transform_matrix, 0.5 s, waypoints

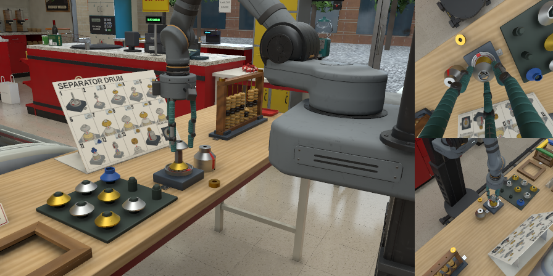R 511 -113 917, -1 0 -100, -13 99 0, 53. Base. Camera -34 749 1263, 44 -84 -31, -88 -47 2
matrix: -0.991 -0.135 -0.007 0.511 -0.135 0.991 -0.001 -0.113 0.007 0.000 -1.000 0.917; gripper: 0.053
base: 0.000 0.000 0.000

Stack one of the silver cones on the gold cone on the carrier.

matrix: -0.991 -0.135 -0.005 0.512 -0.135 0.991 -0.001 -0.113 0.005 0.000 -1.000 0.888; gripper: 0.047
